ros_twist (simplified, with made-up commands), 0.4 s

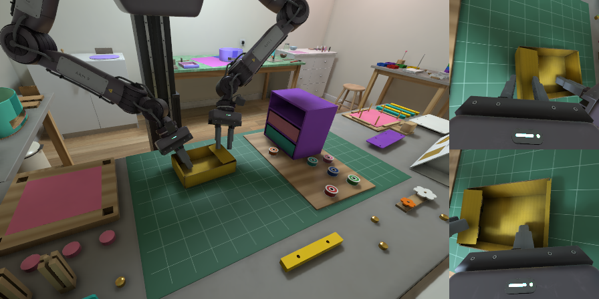R 347 -40 17, 48 30 -83, 15 -96 -26, 0. L 353 92 61, 48 -29 -83, -15 -96 25, 34. Base. Camera 871 -225 455, -70 44 -56, 50 87 5

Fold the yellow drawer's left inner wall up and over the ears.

right_twist: {linear: {x: 0.000, y: -0.001, z: 0.000}, angular: {x: 0.00, y: 0.00, z: 0.00}}
right_gripper: {position: 0.000}
left_twist: {linear: {x: -0.006, y: -0.006, z: -0.038}, angular: {x: 0.46, y: 0.00, z: 0.28}}
left_gripper: {position: 0.020}
cmd_vel: {linear: {x: 0.000, y: 0.000}, angular: {z: 0.000}}
